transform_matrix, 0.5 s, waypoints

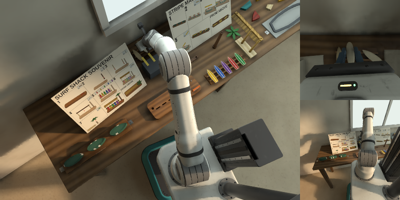R 5 -713 66, 16 -50 -85, -95 -31 0, 26. Base. Camera 207 -57 1184, -11 -28 -96, -93 38 -1
matrix: 0.270 -0.950 0.161 0.005 -0.809 -0.314 -0.497 -0.713 0.522 0.004 -0.853 0.066; gripper: 0.026
base: 0.000 0.000 0.000

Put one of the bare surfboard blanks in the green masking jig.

matrix: 0.397 -0.867 0.300 0.028 -0.667 -0.497 -0.555 -0.656 0.631 0.020 -0.776 0.242; gripper: 0.023
